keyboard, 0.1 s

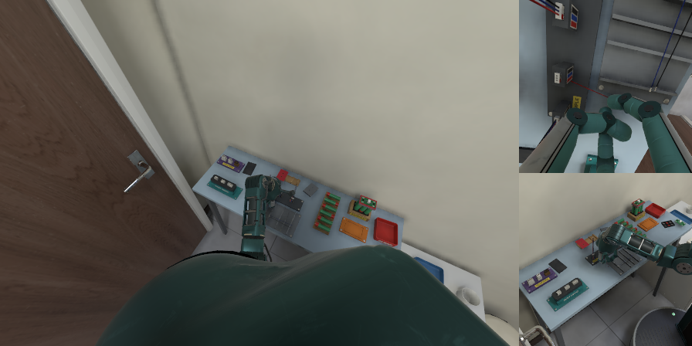R 45 790 398, 2 100 3, -72 3 -69, 13, tips 0 22 118, 10 6 152, -10 6 152. Base. Head -35 55. Camera 824, 0 82 57, 100 0 0

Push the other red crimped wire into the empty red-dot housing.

> f1 q1
